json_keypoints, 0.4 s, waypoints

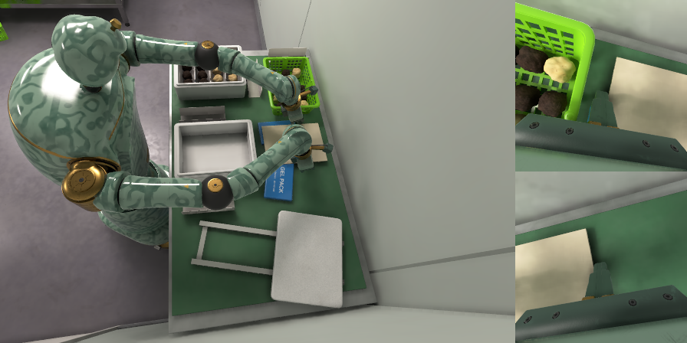R 756 -129 34, 42 1 -91, 1 -100 0, 0. L 756 62 32, 42 -1 -91, 1 -100 1, 0. Base. Camera 440 -531 921, 13 40 -91, 99 -12 9
{"right": {"points": [705.7, -129.7, 143.0, 756.4, -119.0, 34.2, 756.5, -139.0, 34.2]}, "left": {"points": [706.3, 62.8, 140.9, 756.3, 52.2, 31.9, 756.0, 72.2, 31.6]}, "base": [0.0, 0.0, 0.000]}

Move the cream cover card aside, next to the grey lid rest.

{"right": {"points": [705.7, -123.9, 143.1, 756.3, -112.6, 34.3, 756.5, -133.7, 34.3]}, "left": {"points": [706.4, 56.3, 141.1, 756.5, 45.7, 32.1, 756.2, 65.7, 31.9]}}
